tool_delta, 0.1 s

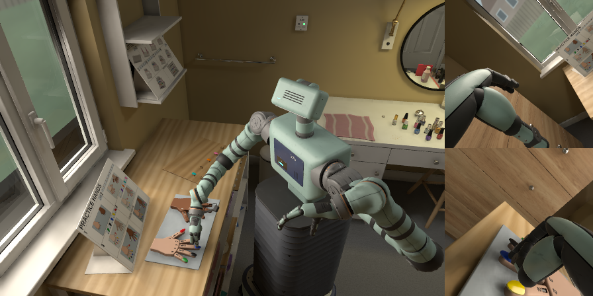R -140 1118 890, 1 95 -32, -25 -31 -92, 0, tips 18 37 68, 15 40 104, 5 37 63. L 177 681 587, -42 91 -2, 91 42 4, 81, tips 13 10 103, 18 -89 104, 3 -90 105. Base. Camera 1930, -2 58 82, 100 3 0

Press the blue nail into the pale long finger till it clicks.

R500500498501500500500t500501501i499502501m500499500 L500499501500500500500t500500500i500500500 B500500500
